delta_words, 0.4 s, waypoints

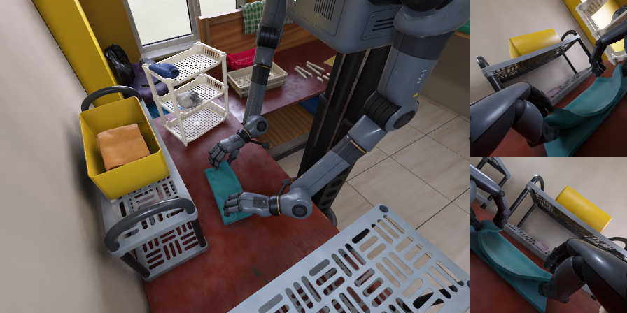R -79 707 574, -47 80 -37, -67 -60 -44, 28, tips 17 24 124, 26 69 125, 6 69 125, -15 69 121. L -24 706 388, -59 80 13, 80 60 1, 29, tips 17 -24 123, 26 -69 125, 6 -70 125, -15 -69 121. Base. Camera 743, -2 75 66, 100 3 0

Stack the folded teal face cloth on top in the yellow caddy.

R right 46 up 24 away 30 tipaway 3 ccw 1 tipright 3 close 1t500500500i500500500m500500500r500500500 L right 55 up 25 away 4 tipnear 2 ccw 2 tipright 7 open 1t500500500i500500500m500500500r500500500 B500500500
